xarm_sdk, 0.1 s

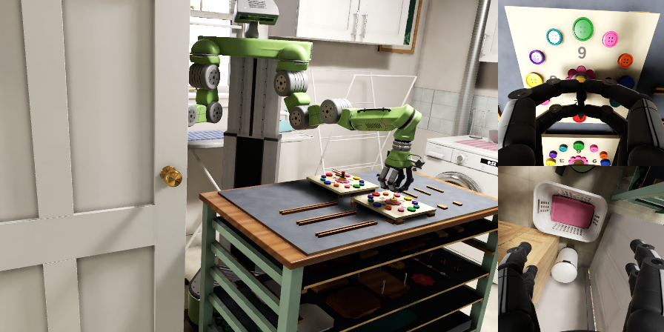R 477 -338 80, 0 0 -100, 49 87 0, 126, tips 18 -74 147, 18 74 147, -18 74 147, -18 -74 147. L 453 638 75, 0 -1 -100, 71 -70 0, 2, tips 19 9 130, 18 -9 130, -18 -10 131, -18 11 130. Base. Camera 1899 460 522, -94 -22 -27, -24 97 6
right.set_servo_cartesian([476.9, -338.5, 79.8, 180.0, 0.2, 150.5])
right.set_gripper_position(850)
right.move_thumb(18.4, -73.9, 146.6)
right.move_index(18.4, 73.7, 146.7)
right.move_middle(-18.4, 73.7, 146.7)
right.move_ring(-18.4, -73.8, 146.6)
left.set_servo_cartesian([452.8, 638.5, 74.6, 179.8, 0.3, 45.5])
left.set_gripper_position(11)
left.move_thumb(18.9, 9.0, 130.3)
left.move_index(18.4, -8.7, 130.5)
left.move_middle(-18.4, -10.1, 130.5)
left.move_ring(-18.4, 11.4, 130.5)
base.move(0.0, 0.0, 0.0)

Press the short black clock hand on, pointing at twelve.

right.set_servo_cartesian([477.1, -338.1, 80.0, 179.9, 0.1, 150.5])
right.move_thumb(18.4, -73.8, 146.7)
right.move_index(18.4, 73.6, 146.7)
right.move_middle(-18.4, 73.6, 146.7)
right.move_ring(-18.4, -73.7, 146.6)
left.set_servo_cartesian([453.1, 639.0, 74.3, 179.8, 0.2, 45.3])
left.set_gripper_position(0)
left.move_thumb(18.8, -3.6, 121.4)
left.move_index(18.4, 10.5, 116.6)
left.move_middle(-18.4, 9.7, 116.6)
left.move_ring(-18.4, -8.7, 116.6)
